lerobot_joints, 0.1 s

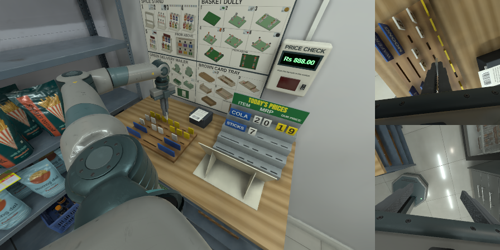R joints -15 130 20 118 -55 73 -145, 457 -390 351, 0 0 -100, 0 -100 0, 128. L joints 99 100 -101 95 -92 87 92, 366 730 132, 0 0 -100, 99 12 0, 5. Torso joints 766. Base. Head 57 41. Camera 99 73 640, 41 64 -65, 84 -54 0
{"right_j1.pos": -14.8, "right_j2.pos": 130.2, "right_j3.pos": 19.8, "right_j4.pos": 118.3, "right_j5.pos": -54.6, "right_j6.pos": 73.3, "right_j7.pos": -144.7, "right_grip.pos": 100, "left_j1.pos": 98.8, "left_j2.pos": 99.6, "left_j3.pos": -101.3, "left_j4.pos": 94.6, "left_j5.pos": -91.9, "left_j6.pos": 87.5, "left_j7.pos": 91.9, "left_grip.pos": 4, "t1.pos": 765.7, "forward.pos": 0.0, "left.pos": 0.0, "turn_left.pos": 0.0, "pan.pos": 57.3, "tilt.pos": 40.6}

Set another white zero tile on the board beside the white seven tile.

{"right_j1.pos": -14.7, "right_j2.pos": 130.1, "right_j3.pos": 19.8, "right_j4.pos": 118.3, "right_j5.pos": -54.6, "right_j6.pos": 73.3, "right_j7.pos": -144.7, "right_grip.pos": 100, "left_j1.pos": 98.6, "left_j2.pos": 96.8, "left_j3.pos": -99.9, "left_j4.pos": 98.1, "left_j5.pos": -91.4, "left_j6.pos": 88.9, "left_j7.pos": 86.1, "left_grip.pos": 0, "t1.pos": 765.7, "forward.pos": 0.0, "left.pos": -0.1, "turn_left.pos": 0.0, "pan.pos": 57.3, "tilt.pos": 40.6}
